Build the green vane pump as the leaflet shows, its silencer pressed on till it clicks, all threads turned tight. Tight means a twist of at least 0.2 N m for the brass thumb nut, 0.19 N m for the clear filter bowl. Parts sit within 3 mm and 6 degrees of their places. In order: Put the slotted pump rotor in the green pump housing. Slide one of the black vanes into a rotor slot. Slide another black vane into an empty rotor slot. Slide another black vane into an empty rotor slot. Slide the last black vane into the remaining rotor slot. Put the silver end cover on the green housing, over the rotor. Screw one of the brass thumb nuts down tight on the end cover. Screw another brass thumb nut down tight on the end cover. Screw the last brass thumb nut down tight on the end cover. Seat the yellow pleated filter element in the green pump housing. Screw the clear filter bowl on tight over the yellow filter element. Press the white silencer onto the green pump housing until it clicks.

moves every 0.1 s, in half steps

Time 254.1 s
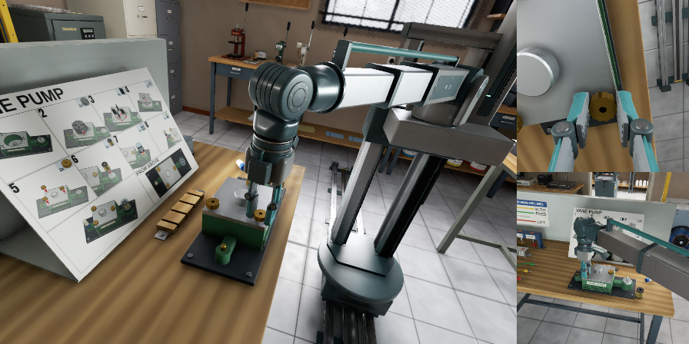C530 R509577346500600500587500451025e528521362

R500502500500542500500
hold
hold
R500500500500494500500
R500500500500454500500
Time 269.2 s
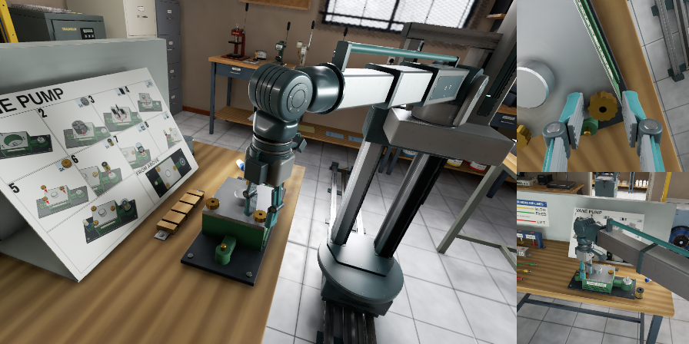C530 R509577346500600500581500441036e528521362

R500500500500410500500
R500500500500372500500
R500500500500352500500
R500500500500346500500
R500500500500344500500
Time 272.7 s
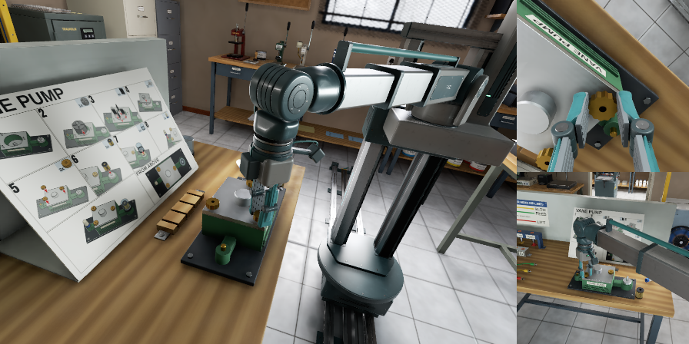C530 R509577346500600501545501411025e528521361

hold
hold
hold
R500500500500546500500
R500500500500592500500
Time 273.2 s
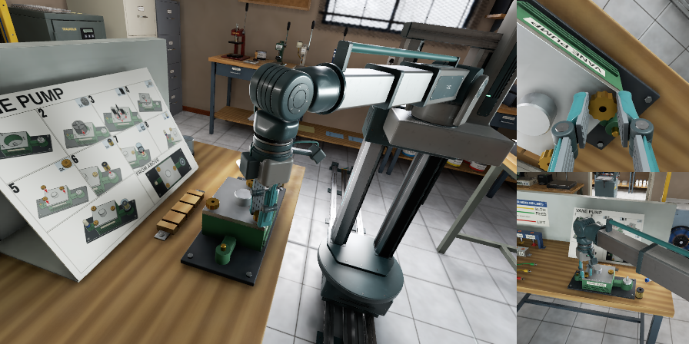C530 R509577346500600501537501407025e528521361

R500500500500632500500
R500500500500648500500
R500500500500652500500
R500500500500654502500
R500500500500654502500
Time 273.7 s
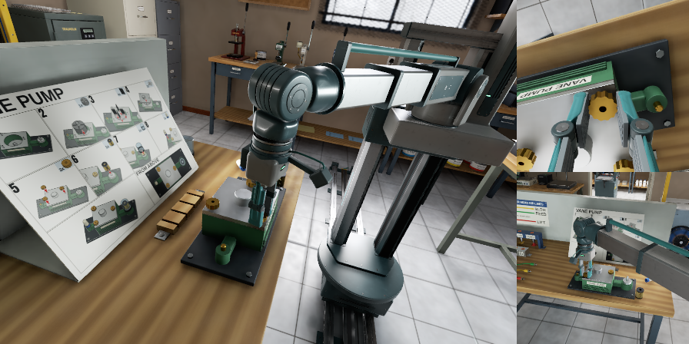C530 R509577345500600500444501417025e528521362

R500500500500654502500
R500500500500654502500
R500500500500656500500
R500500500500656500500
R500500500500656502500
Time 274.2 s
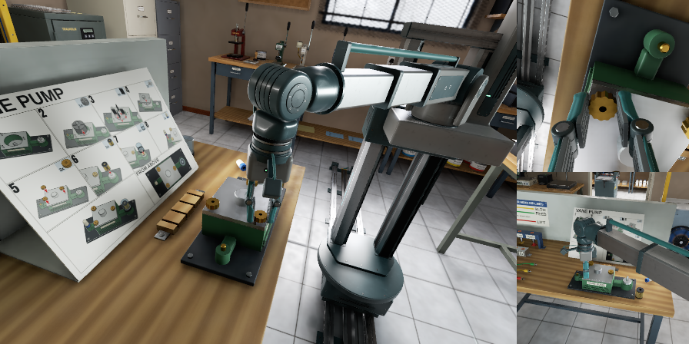C530 R509577345501600500400501505025e528521362

R500500500500654502500
R500500500500654502500
R500500500502654500500
R500500500502656500500
R500500500502656500500
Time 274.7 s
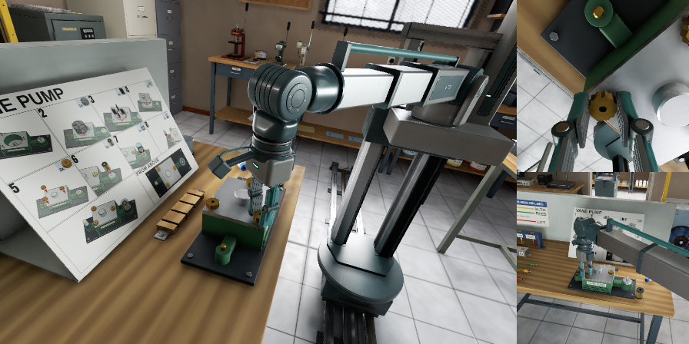C530 R509577346500600500452500588025e528521362

R500500500502656500500
R500500500502656500500
R500500500502654500500
R500500500502654500500
R500500500502654500500
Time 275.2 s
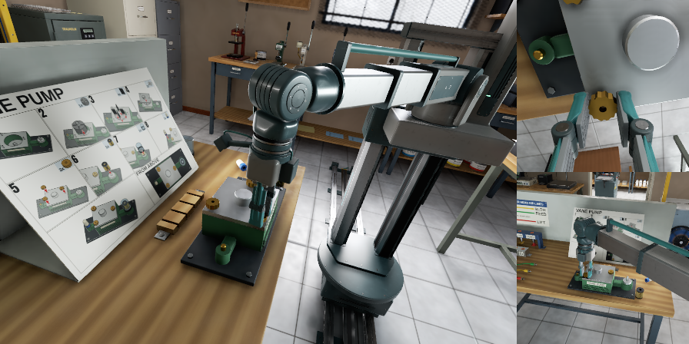C530 R509577346500600500550500587025e528521362

R500502500500656500500
R500502500500656500500
R500502500500656500500
R500502500500654500500
R500502500502654500500
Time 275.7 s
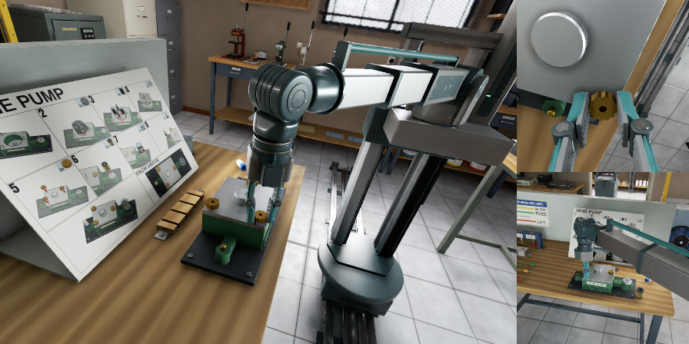C530 R509577346500600500599500512025e528521362

R500502500502648500500
R500502500502618500500
R500502500500580500511
R500502500500542502500
hold
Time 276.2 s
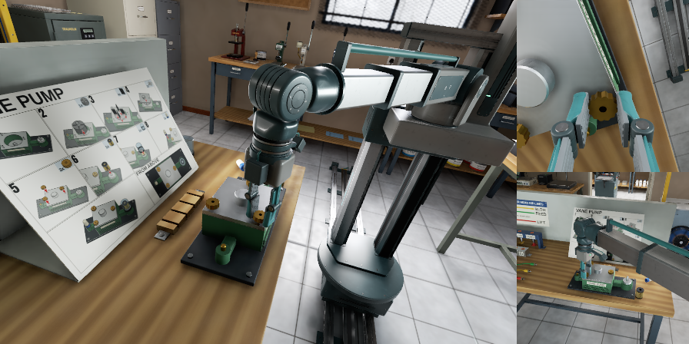C530 R509578346500600500581500442029e528521362

hold
R500498500500502500500
hold
R500498500500494500500
R500500500500456500500
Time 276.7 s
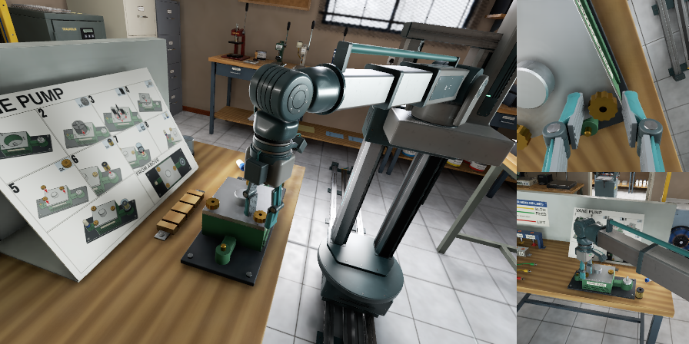C530 R509577346500600500580500441036e528521362

R500500500500412500500
R500500500500376500500
R500500500500358500500
R500500500500352500500
R500500500500350498500
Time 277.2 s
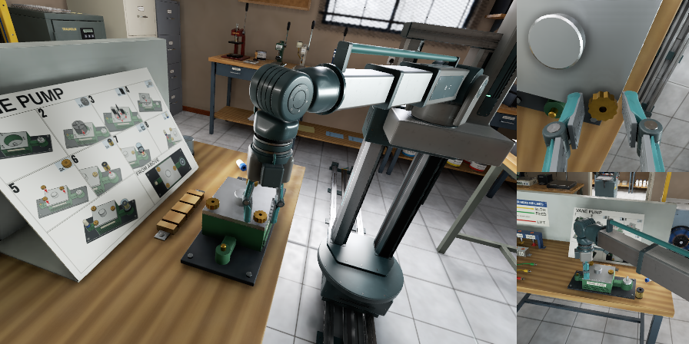C530 R509577346500600500598500519036e528521362

R500500500500348498500
R500500500500348500500
R500500500500348500500
R500500500500348500500
R500500500500350500500
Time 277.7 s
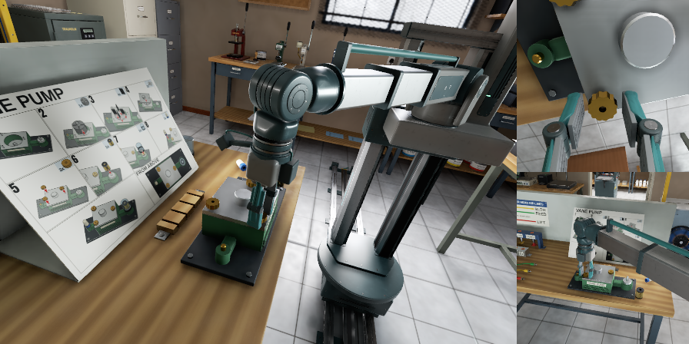C530 R509577346500600500537500593036e528521362

R500500500500350500500
R500500500500350500500
R500498500500348500500
R500498500500348500500
R500500500500356500500
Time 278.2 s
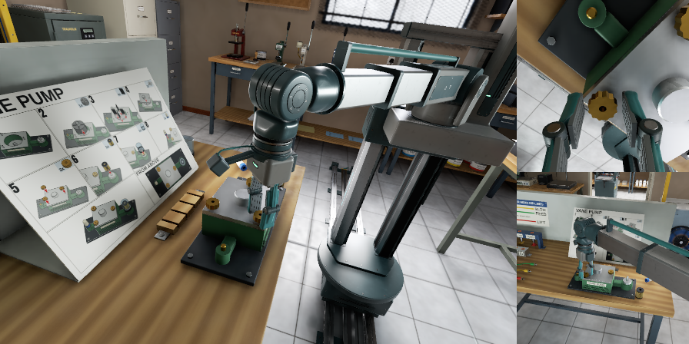C530 R509577346500600500450500587036e528521362

R500500500500394500500
R500500500500436500500
hold
R500500500500490500464
hold
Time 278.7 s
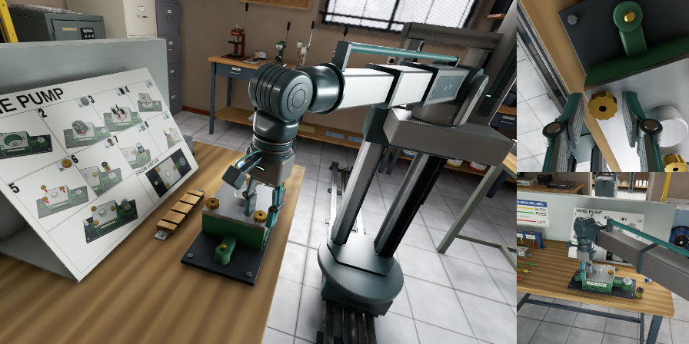C530 R509577346500600500416500554036e528521362

hold
hold
hold
hold
hold
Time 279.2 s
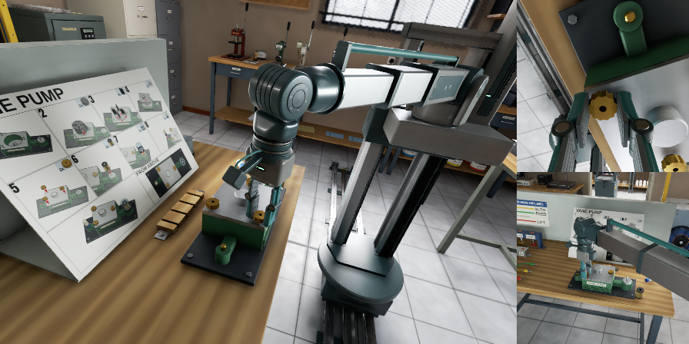C530 R509577346500600500416500554025e528521362

hold
R500500500500540500500
R500500500500580500500
R500500500500614500500
R500500500500626500500
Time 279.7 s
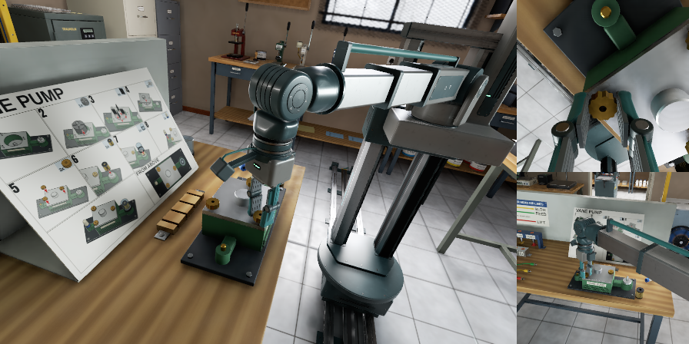C530 R509577346500600500443500582025e528521362

R500500500500630500500
R500500500500632500500
R500500500500632500500
R500500500500632500500
R500500500500634500500
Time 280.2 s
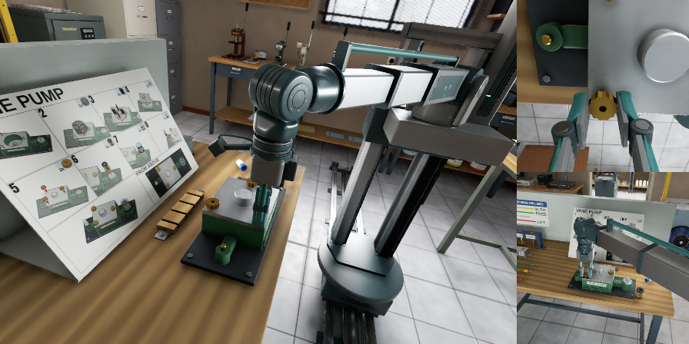C530 R509577346500600500526500597025e528521362

R500500500500634500500
R500500500500634500500
R500500500500630500500
R500500500500618500500
R500500500500606500500
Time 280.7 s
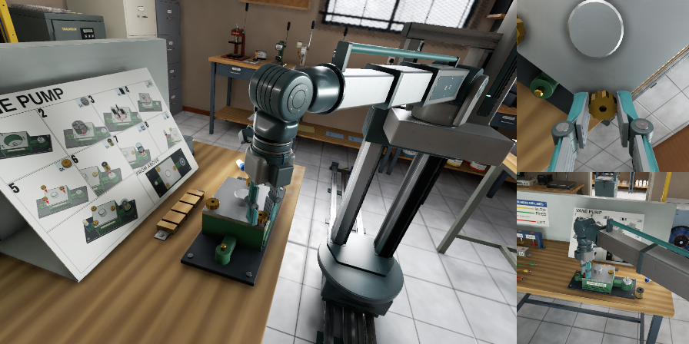C530 R509577345500600500590500544025e528521362

R500500500500594500500
R500500500500586500500
R500500500500562500500
R500500500500538500500
hold
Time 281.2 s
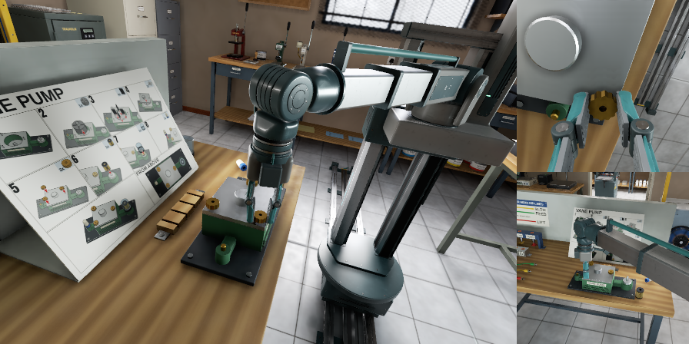C530 R509577345500600500600500503025e528521362

hold
hold
hold
R500500500500524500500
R500500500500542500500
R500500500500544500500
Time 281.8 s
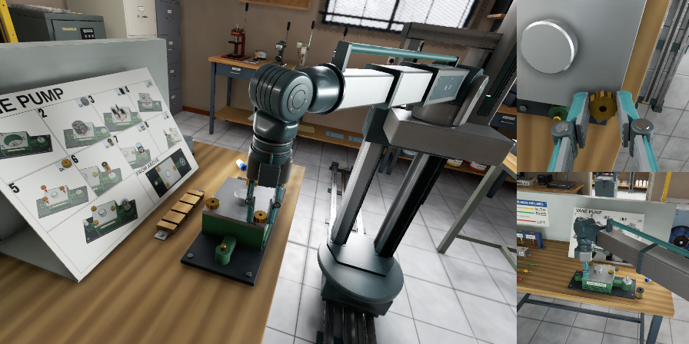C530 R509577345500600500600500494025e528521362

hold
hold
hold
hold
hold
R500500500500502500512
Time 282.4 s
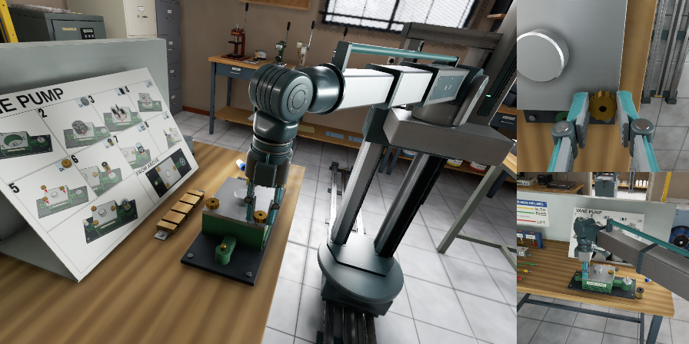C530 R509577345500600500598500481025e528521362

hold
hold
hold
R501490506500496500500
R504470513500492502500
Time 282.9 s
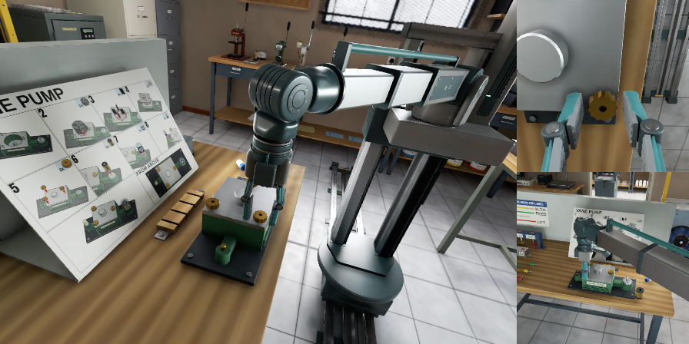C530 R509577345500600500598500481037e528521362

R511452536499468504515
R521444566499434510500
R529450595498404514500
R534464612498388516500
R537486621501382518500
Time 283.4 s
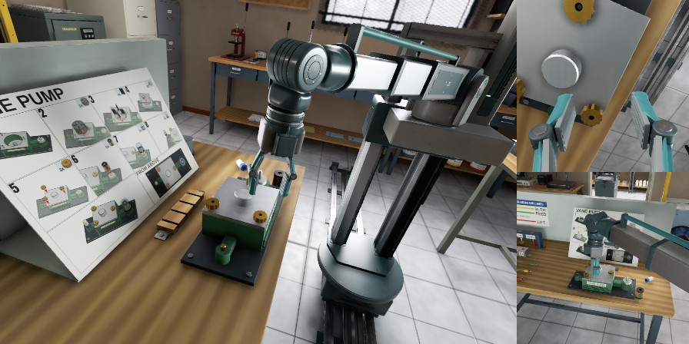C530 R513568358494600497597506522052e535513375

R539510623503378521500
R538526625507374523500
R540536627511372524500
R538540625513372524500
R537540619514376526500
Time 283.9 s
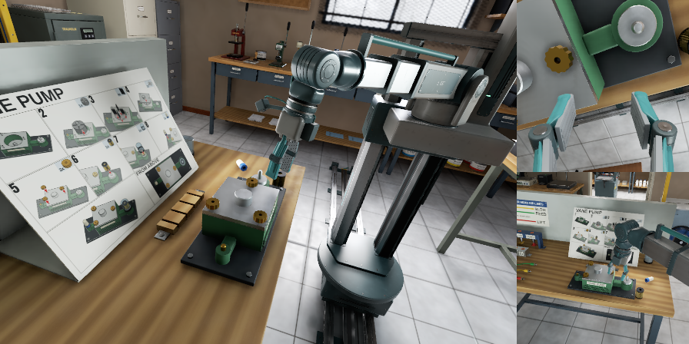C530 R520572382484598492548515586052e550518400

R538542617516380527500
R539546621520384527500
R538548617520392527500
R532544602519406523500
R524532574516430518500
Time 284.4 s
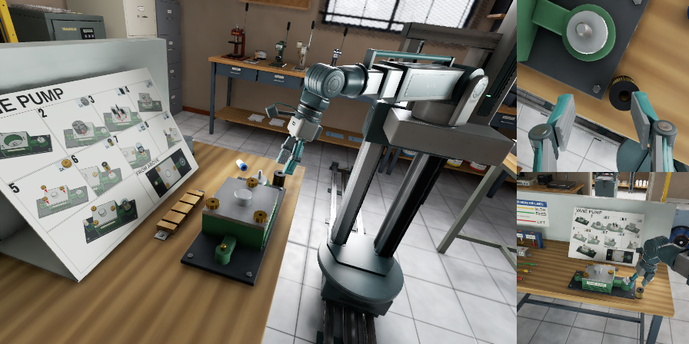C530 R527581405474596487474506596052e563526424

R512520540510458512500
R505510519
hold
hold
hold
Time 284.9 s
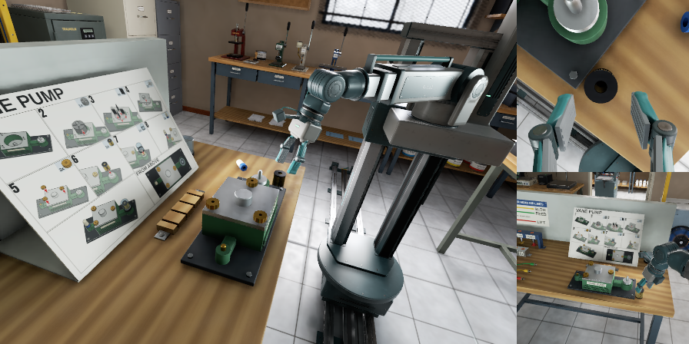C530 R528584410472595486456500590052e566529429

hold
R489514492
R479528489
R478540487
R483544489
R491534495
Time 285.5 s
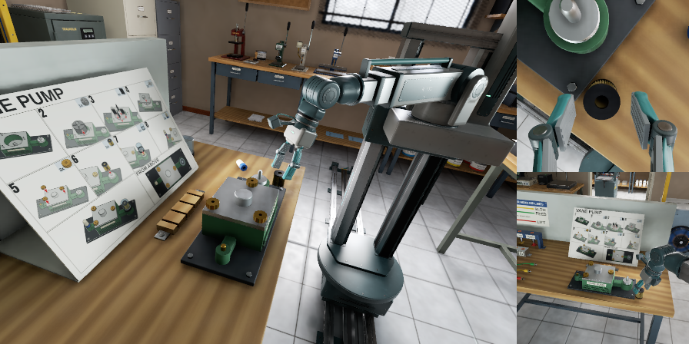C530 R525589408472595486456500590052e564533427

hold
hold
R500502500500500500480
hold
hold
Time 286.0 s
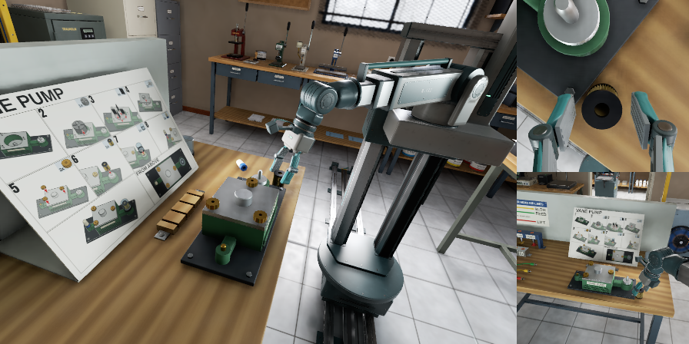C530 R525591408472595486456500590052e563535427

hold
hold
hold
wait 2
R496472497
R491442493
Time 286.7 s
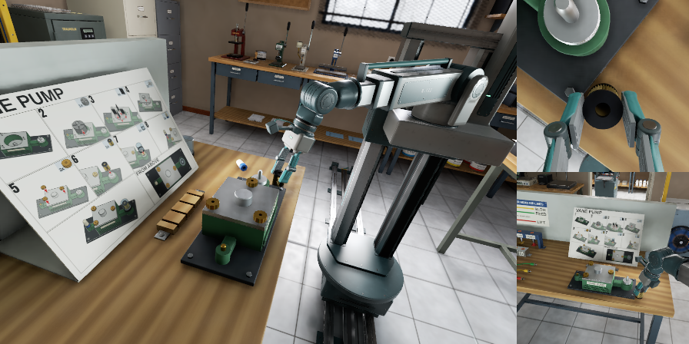C530 R525591408472595486456500590034e563534427

R477406480500498500500
R462386468500496500500
R439394449
R424416436500496500500
R430454439500496500500
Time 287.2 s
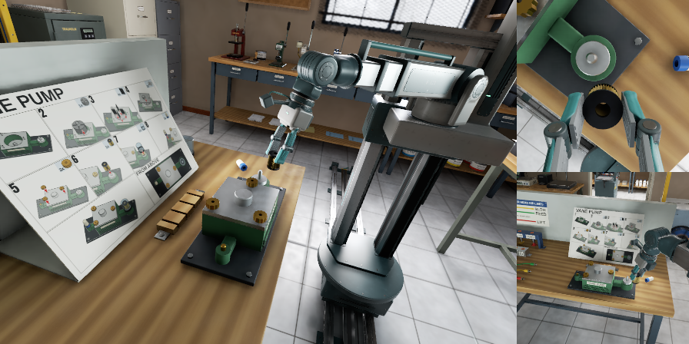C530 R517572401472595486455500589034e555519421

R446486454
R470502473
hold
hold
hold
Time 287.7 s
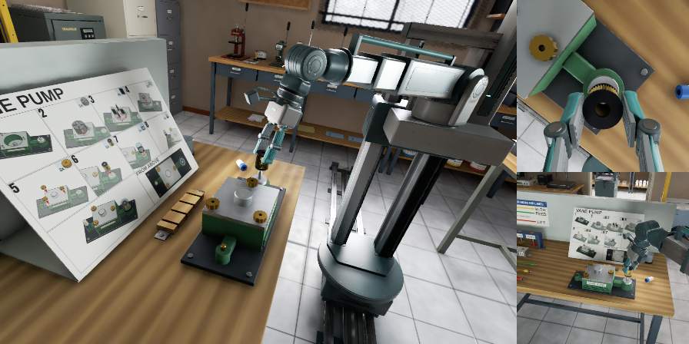C530 R510570395472595486454500589034e548518415

hold
R500510500
R500518500
R500530500
R500534500
R500538500
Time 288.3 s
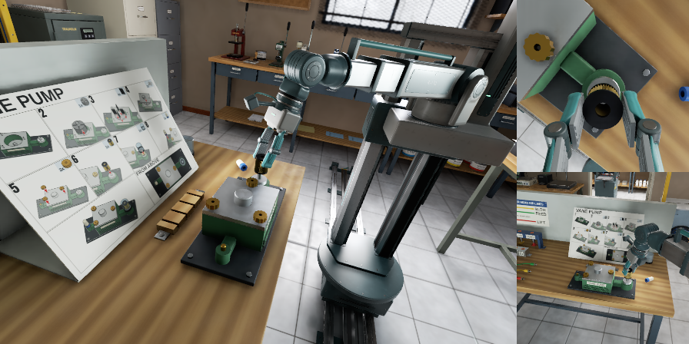C530 R510573395472595485454500589034e548521415

R500538500
R500528500
hold
hold
hold
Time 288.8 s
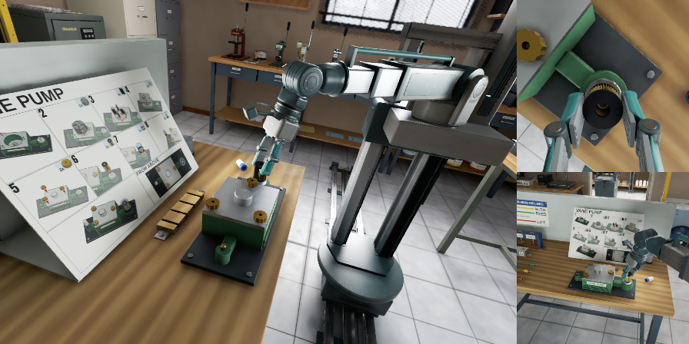C530 R510579395472595485454500589034e548525415

hold
hold
R500502500500500500512
hold
hold
hold
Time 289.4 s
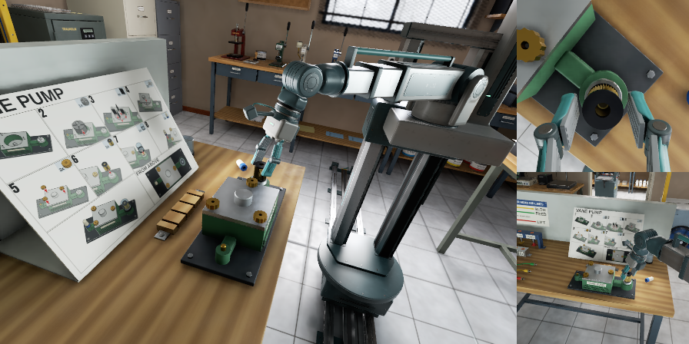C530 R510579395472595485454500589046e548525415

R500484500500498500500
R500456500502496498500
R484436514507488497524
R456432536511476494500
R424450562515466492500
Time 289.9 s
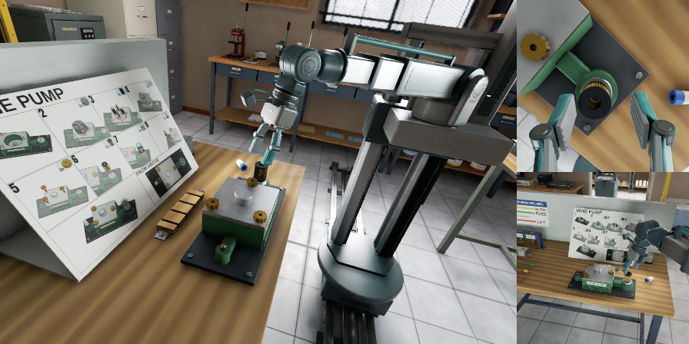C530 R507570398475596487447498585057e545518416

R397476584516462490500
R381496598516460488500
R372506605516460488500
R369510606516460488500
R369512606516458488500
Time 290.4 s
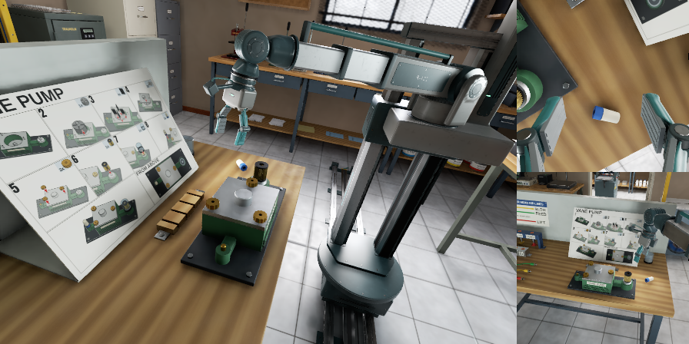C530 R484569416485599492426495567070e519515427

R369512606514458488500
R369514606512458488500
R371516607512458488500
R374520605512456486500
R392532589510458487500
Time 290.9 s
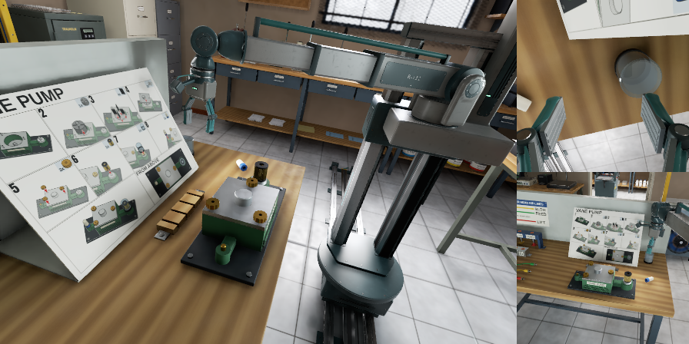C530 R459572436496600497410497543070e489517441

R422550563508466489500
R456554536505476493500
R481540517
R493520507502494498500
hold
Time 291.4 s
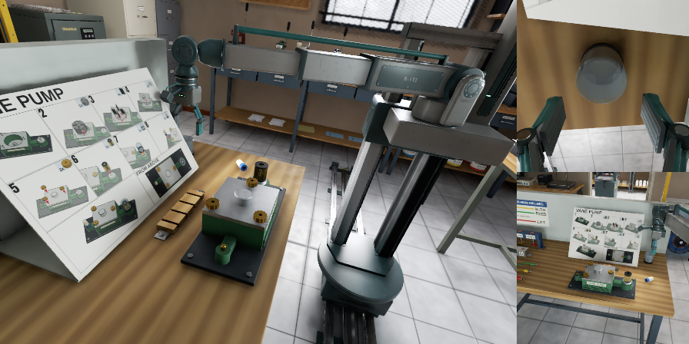C530 R451580443500600500405500531070e476523447

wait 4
R500500498
hold
hold
R496520487
R493540477
R494556475
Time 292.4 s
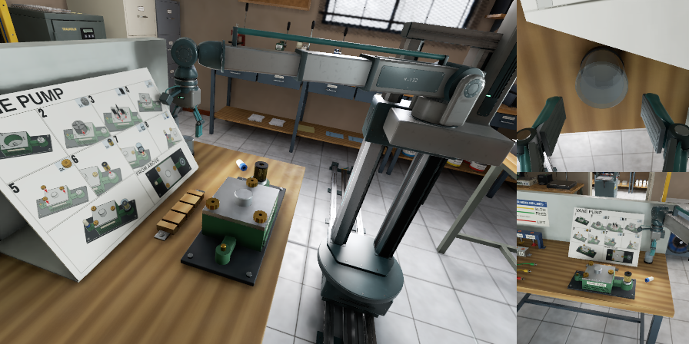C530 R451581442500600500405500531070e475525445

R494560483
R499544492
hold
hold
R500502500500500500478
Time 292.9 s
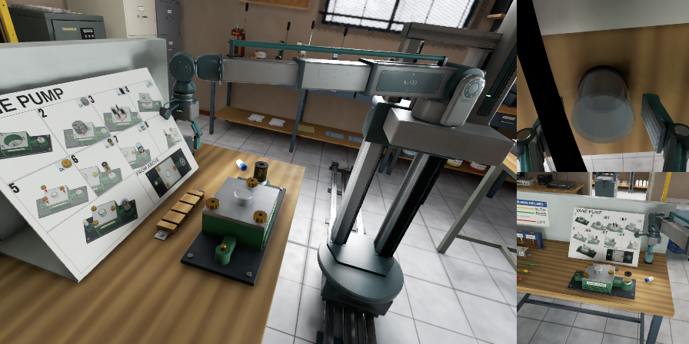C530 R450590439500600500405500531070e475532443

hold
hold
hold
hold
hold
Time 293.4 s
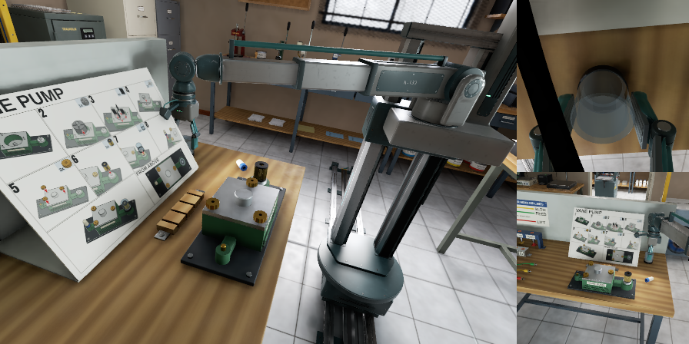C530 R450590439500600500405500531051e474532443

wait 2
R512480498500490500500
R529458496500476500500
R566436489500446500500
R601426484500418500500
R629424474500394500500
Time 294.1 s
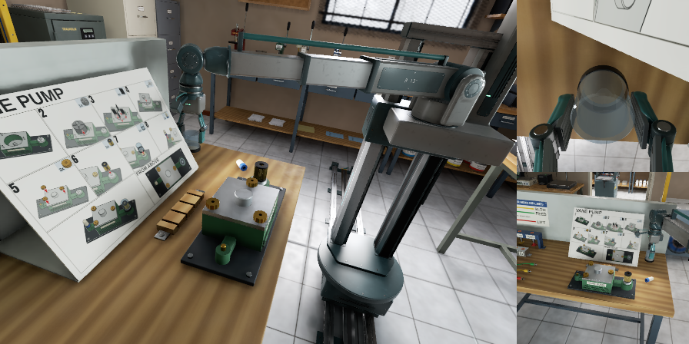C530 R457582438500600500400500509051e482526442

R641426464500384500500
R640434443500376500500
R631444422500372500500
R620456398500370500500
R610464381500370498500
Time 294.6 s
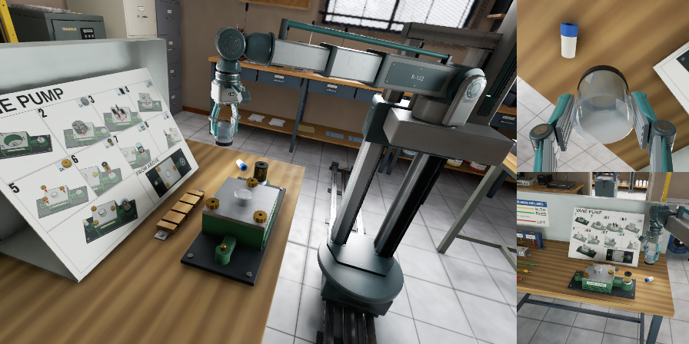C530 R484570427499600500425500434051e508515433

R606470372500372498500
R602472367500374498500
R599474373500382500500
R592478384500392500500
R570492411500418500500
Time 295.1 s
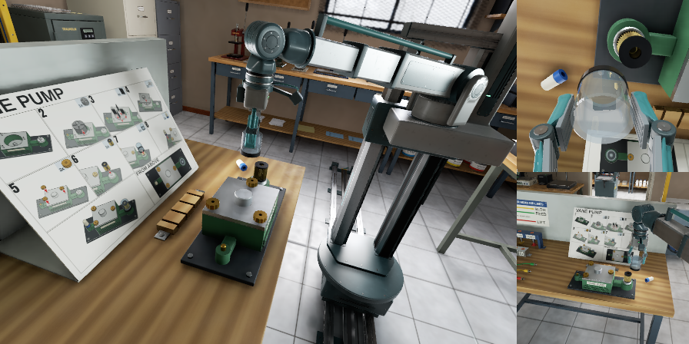C530 R503565402499600501497501400051e526510412

R547506440498444498500
R525510469498468498500
R510508487
hold
hold
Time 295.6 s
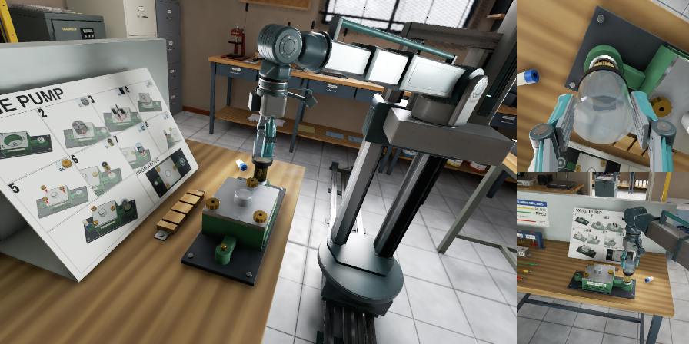C530 R510565395500600500522500402051e532511406

hold
R500514498
R500526498
R500542498
R500550500
